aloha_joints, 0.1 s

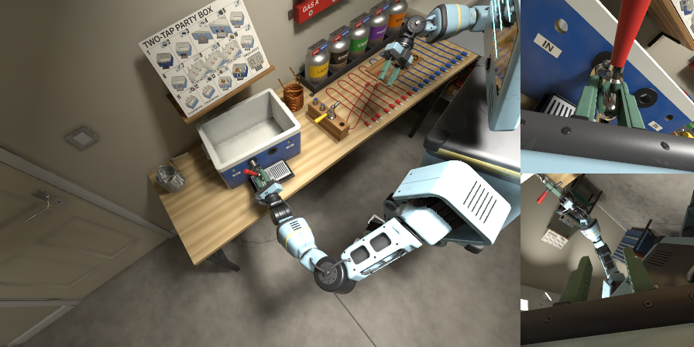R joints 97 73 -85 117 -33 58 61, 366 -186 341, -11 89 -44, -63 -40 -66, 42. L joints 39 61 -51 86 -131 -20 43, 585 376 160, 91 -42 -2, -36 -80 49, 23. Torso joints 497. Base. Camera 151 642 1079, 41 -26 -87, -74 -65 -16
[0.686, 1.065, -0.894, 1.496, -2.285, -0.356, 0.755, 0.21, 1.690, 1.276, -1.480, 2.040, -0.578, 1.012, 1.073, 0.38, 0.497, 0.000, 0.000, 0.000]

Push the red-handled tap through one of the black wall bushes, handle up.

[0.627, 1.021, -0.784, 1.491, -2.415, -0.316, 0.519, 0.00, 1.691, 1.277, -1.479, 2.042, -0.578, 1.012, 1.073, 0.38, 0.497, 0.000, 0.000, 0.000]
